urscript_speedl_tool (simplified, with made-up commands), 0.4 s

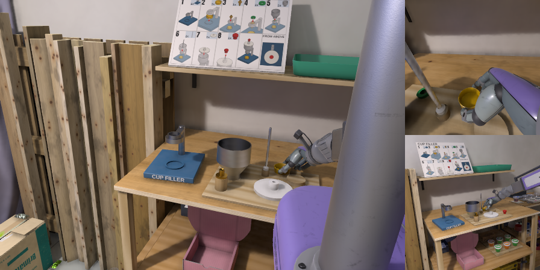R 290 465 931, -58 77 27, 42 0 91, 29, tips 15 17 122, 15 85 123, 6 36 87, -9 31 78, -19 32 71. Camera 1300, 1 36 93, 100 -3 0

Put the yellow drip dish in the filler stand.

speedl(in_tool([0.116, 0.008, -0.121, 0.00, 0.00, 0.00]), a=5)
rq_move(220)
set_thumb([0.000, 0.008, 0.001])
set_index([0.000, -0.007, 0.000])
set_middle([0.000, -0.003, -0.010])
set_ring([-0.001, -0.002, -0.011])
set_little([0.001, -0.001, -0.008])
